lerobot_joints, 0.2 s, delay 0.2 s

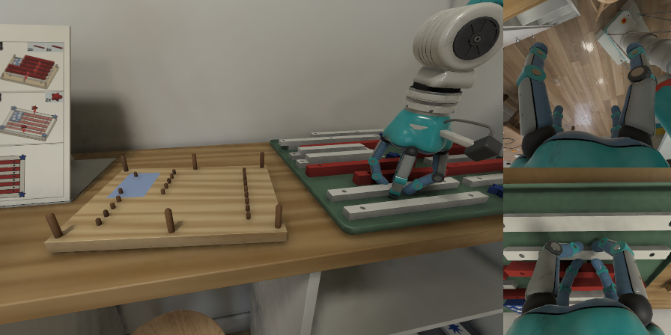R joints 35 113 -63 137 79 -53 27, 265 -455 19, 9 -4 -100, 95 30 7, 21, tips 0 -17 122, 18 0 122, 0 17 122, -17 0 122. L joints 73 69 -42 130 -73 106 -11, 332 248 203, 0 0 -100, 0 -100 0, 126, tips 0 73 123, 73 0 123, 0 -73 123, -73 0 123. Torso joints 435. Base. Head -38 24. Camera 149 -57 202, 72 -56 -41, -62 -79 0
{"right_j1.pos": 35.4, "right_j2.pos": 112.8, "right_j3.pos": -63.1, "right_j4.pos": 137.5, "right_j5.pos": 78.6, "right_j6.pos": -53.1, "right_j7.pos": 27.0, "right_grip.pos": 17, "right_thumb_x.pos": 0.0, "right_thumb_y.pos": -16.9, "right_thumb_z.pos": 121.9, "right_index_x.pos": 17.7, "right_index_y.pos": 0.0, "right_index_z.pos": 122.3, "right_middle_x.pos": 0.0, "right_middle_y.pos": 17.5, "right_middle_z.pos": 121.9, "right_ring_x.pos": -17.5, "right_ring_y.pos": 0.0, "right_ring_z.pos": 121.9, "left_j1.pos": 73.0, "left_j2.pos": 68.9, "left_j3.pos": -42.1, "left_j4.pos": 129.6, "left_j5.pos": -73.0, "left_j6.pos": 105.8, "left_j7.pos": -11.0, "left_grip.pos": 100, "left_thumb_x.pos": 0.0, "left_thumb_y.pos": 72.7, "left_thumb_z.pos": 123.1, "left_index_x.pos": 72.8, "left_index_y.pos": 0.0, "left_index_z.pos": 123.1, "left_middle_x.pos": 0.0, "left_middle_y.pos": -72.8, "left_middle_z.pos": 123.1, "left_ring_x.pos": -72.8, "left_ring_y.pos": 0.0, "left_ring_z.pos": 123.1, "t1.pos": 434.8, "forward.pos": 0.0, "left.pos": 0.0, "turn_left.pos": 0.0, "pan.pos": -38.0, "tilt.pos": 24.1}

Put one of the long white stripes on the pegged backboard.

{"right_j1.pos": 38.2, "right_j2.pos": 114.0, "right_j3.pos": -59.9, "right_j4.pos": 138.8, "right_j5.pos": 83.6, "right_j6.pos": -56.9, "right_j7.pos": 26.5, "right_grip.pos": 5, "right_thumb_x.pos": 0.0, "right_thumb_y.pos": 3.5, "right_thumb_z.pos": 109.4, "right_index_x.pos": -13.3, "right_index_y.pos": 0.0, "right_index_z.pos": 100.2, "right_middle_x.pos": 0.0, "right_middle_y.pos": -12.5, "right_middle_z.pos": 100.9, "right_ring_x.pos": 12.5, "right_ring_y.pos": 0.0, "right_ring_z.pos": 100.9, "left_j1.pos": 73.0, "left_j2.pos": 68.8, "left_j3.pos": -42.2, "left_j4.pos": 129.5, "left_j5.pos": -73.0, "left_j6.pos": 105.8, "left_j7.pos": -11.0, "left_grip.pos": 100, "left_thumb_x.pos": 0.0, "left_thumb_y.pos": 72.7, "left_thumb_z.pos": 123.1, "left_index_x.pos": 72.8, "left_index_y.pos": 0.0, "left_index_z.pos": 123.1, "left_middle_x.pos": 0.0, "left_middle_y.pos": -72.8, "left_middle_z.pos": 123.1, "left_ring_x.pos": -72.8, "left_ring_y.pos": 0.0, "left_ring_z.pos": 123.1, "t1.pos": 434.8, "forward.pos": 0.0, "left.pos": 0.0, "turn_left.pos": 0.0, "pan.pos": -37.9, "tilt.pos": 24.1}
